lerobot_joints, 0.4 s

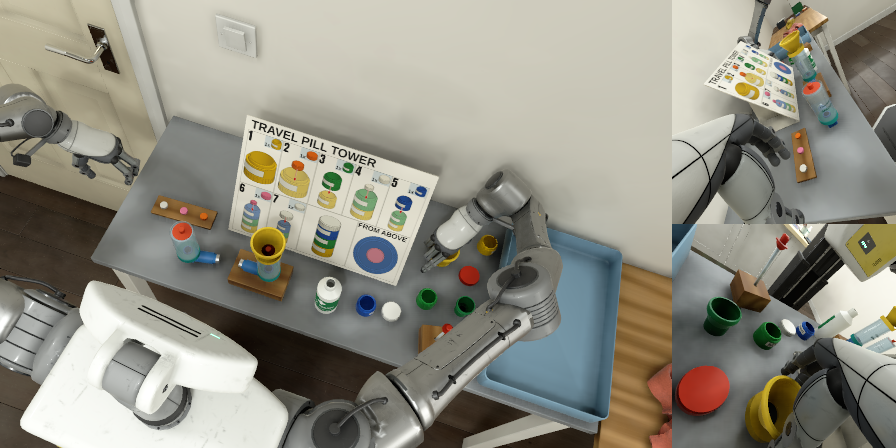R joints 79 51 -118 49 -29 86 22, 633 -322 868, 7 12 -99, -86 50 0, 73, tips 10 -3 135, 25 106 137, 7 66 136, -11 44 70. L joints 11 106 -20 125 127 -45 -50, 446 409 996, 0 0 -100, -38 92 0, 62, tips 12 -11 134, 26 -89 135, 7 -90 135, -11 -43 71. Torso joints 732. Camera -1 -180 2070, 45 8 -89, 36 -93 9
{"right_j1.pos": 79.2, "right_j2.pos": 50.7, "right_j3.pos": -117.6, "right_j4.pos": 49.5, "right_j5.pos": -28.6, "right_j6.pos": 85.9, "right_j7.pos": 21.8, "right_grip.pos": 70, "right_thumb_x.pos": 9.8, "right_thumb_y.pos": -2.6, "right_thumb_z.pos": 134.7, "right_index_x.pos": 25.3, "right_index_y.pos": 106.2, "right_index_z.pos": 136.7, "right_middle_x.pos": 6.6, "right_middle_y.pos": 66.4, "right_middle_z.pos": 136.2, "right_ring_x.pos": -10.8, "right_ring_y.pos": 43.6, "right_ring_z.pos": 70.3, "left_j1.pos": 11.2, "left_j2.pos": 106.0, "left_j3.pos": -20.2, "left_j4.pos": 125.2, "left_j5.pos": 126.7, "left_j6.pos": -45.2, "left_j7.pos": -49.7, "left_grip.pos": 60, "left_thumb_x.pos": 12.2, "left_thumb_y.pos": -11.4, "left_thumb_z.pos": 133.6, "left_index_x.pos": 25.9, "left_index_y.pos": -89.2, "left_index_z.pos": 135.0, "left_middle_x.pos": 6.7, "left_middle_y.pos": -89.7, "left_middle_z.pos": 135.0, "left_ring_x.pos": -10.8, "left_ring_y.pos": -43.4, "left_ring_z.pos": 71.4, "t1.pos": 731.9}

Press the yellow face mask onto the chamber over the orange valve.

{"right_j1.pos": 79.2, "right_j2.pos": 50.7, "right_j3.pos": -117.6, "right_j4.pos": 49.4, "right_j5.pos": -28.6, "right_j6.pos": 85.9, "right_j7.pos": 21.7, "right_grip.pos": 26, "right_thumb_x.pos": 9.9, "right_thumb_y.pos": 25.3, "right_thumb_z.pos": 135.1, "right_index_x.pos": 24.5, "right_index_y.pos": 92.0, "right_index_z.pos": 138.6, "right_middle_x.pos": 6.0, "right_middle_y.pos": 50.5, "right_middle_z.pos": 128.8, "right_ring_x.pos": -10.8, "right_ring_y.pos": 43.7, "right_ring_z.pos": 65.7, "left_j1.pos": 11.3, "left_j2.pos": 105.9, "left_j3.pos": -20.2, "left_j4.pos": 125.2, "left_j5.pos": 126.7, "left_j6.pos": -45.2, "left_j7.pos": -49.7, "left_grip.pos": 60, "left_thumb_x.pos": 12.4, "left_thumb_y.pos": -11.5, "left_thumb_z.pos": 133.6, "left_index_x.pos": 26.1, "left_index_y.pos": -89.3, "left_index_z.pos": 134.8, "left_middle_x.pos": 6.6, "left_middle_y.pos": -89.2, "left_middle_z.pos": 135.0, "left_ring_x.pos": -10.7, "left_ring_y.pos": -43.4, "left_ring_z.pos": 71.4, "t1.pos": 731.8}
